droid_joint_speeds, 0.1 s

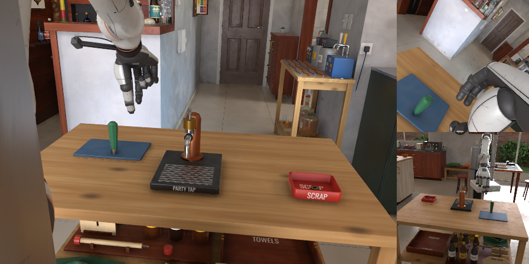R joints 22 14 103 3 20 -18, 695 -231 187, 13 -8 -99, 95 -28 15, 45, tips 21 33 176, 33 99 178, 9 99 177, -14 57 94, -30 56 85. Torso joints 454. Camera -264 -118 443, 89 -30 -34, -31 -95 3

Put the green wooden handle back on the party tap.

[0.03, 0.30, -0.39, 0.68, 0.51, -1.37, 0.68, 0.000, 0.000, 0.000, 0.000, 0.000, 0.000, 0.000, 0.000, 0.000, 0.000, 0.000, 0.000, 0.000, 0.000, 0.000, 0.000]
